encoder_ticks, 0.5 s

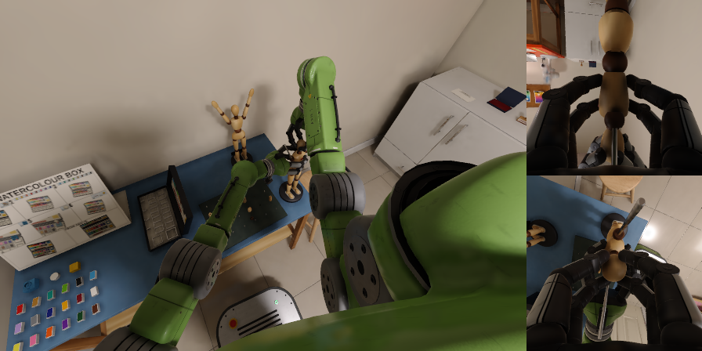R joints 19 -1 86 30 116 153 -110, 518 -349 1086, 0 0 -100, -89 -45 0, 10, tips 19 -13 146, 18 13 146, -18 10 146, -18 -12 146. L joints -40 12 50 20 79 -43 -156, 519 -350 1008, 22 -91 -35, 97 24 0, 23, tips 19 19 145, 18 -20 146, -18 -22 146, -18 21 146. Torso joints 806. Base. Head -23 56. Camera 100 -31 1640, 52 -22 -83, -39 -92 0
2264,2036,3023,2393,3364,3789,797,10,19,-13,146,18,13,146,-18,10,146,-18,-12,146,1597,2182,2612,2276,2950,1554,272,23,19,19,145,18,-20,146,-18,-22,146,-18,21,146,806,0,0,2048,1789,2683

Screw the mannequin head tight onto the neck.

2265,2036,3003,2423,3341,3817,1566,0,18,-7,144,18,6,144,-18,4,144,-18,-5,144,1598,2178,2601,2298,2951,1551,276,9,18,-8,132,18,20,122,-18,20,121,-18,-21,121,806,0,0,2048,1789,2683
